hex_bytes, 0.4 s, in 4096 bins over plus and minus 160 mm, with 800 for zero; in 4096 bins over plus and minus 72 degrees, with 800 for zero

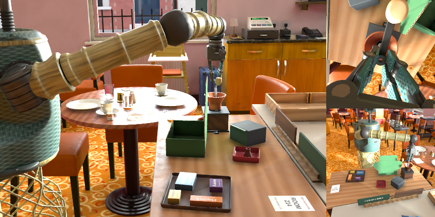R 231 365 1685, 1 100 1, -100 1 1, 18. Base. Camera 1408, -1 29 96, 100 2 0

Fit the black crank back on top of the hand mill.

8027F985A800800800EA0800800800
